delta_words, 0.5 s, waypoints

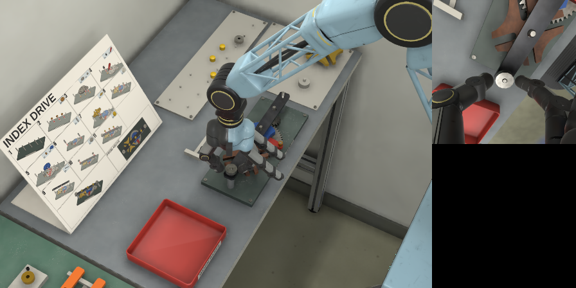R 39 1286 975, 2 100 -1, 100 -2 -6, 33, tips 0 -29 176, 30 122 159, 0 28 178, -30 119 162. Base. Camera 1371, 0 78 63, 100 0 0

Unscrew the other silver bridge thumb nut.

R right 0 ccw 10 close 23t500503500i500503497m500492500r500506494 B500500500
